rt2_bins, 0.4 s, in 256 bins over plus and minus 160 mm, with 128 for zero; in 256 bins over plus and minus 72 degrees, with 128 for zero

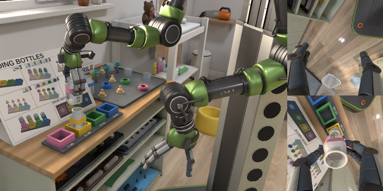R 544 -80 193, -1 0 -100, -48 88 0, 44, tips 0 -31 145, 12 31 146, -12 31 146. L 258 220 48, 30 0 -95, -95 0 -30, 126, tips 0 75 145, 12 -74 147, -12 -74 147. Base. Camera 471 867 592, -17 -89 -41, -98 17 5

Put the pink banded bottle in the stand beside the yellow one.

0 158 164 96 128 128 153 195 128 128 128 128 128 128 128 128 128 128 128 128 128 128 128 0 128 128 128 128 128 128 128 128 128 128 128 128
